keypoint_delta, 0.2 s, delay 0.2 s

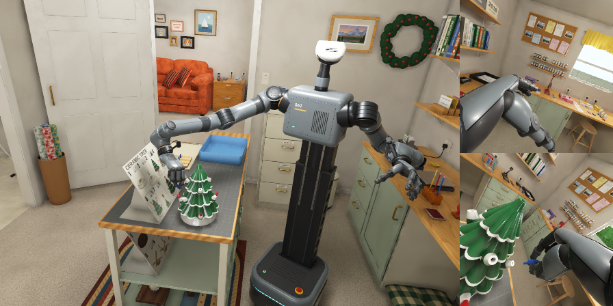R -188 640 1071, 4 97 -22, 64 -20 -74, 0, tips 17 35 123, 25 59 124, 6 44 65, -13 41 58. L 606 498 899, -75 46 -48, -43 22 88, 96, tips 17 13 122, 29 -106 123, 6 -107 125, -18 -107 121. Base. Camera 836, 2 41 91, 100 -5 0

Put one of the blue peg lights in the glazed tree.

R508522489504501500505501501t501505499i500496499m500500500r500500500 L500500500500500501500500501 B500500500
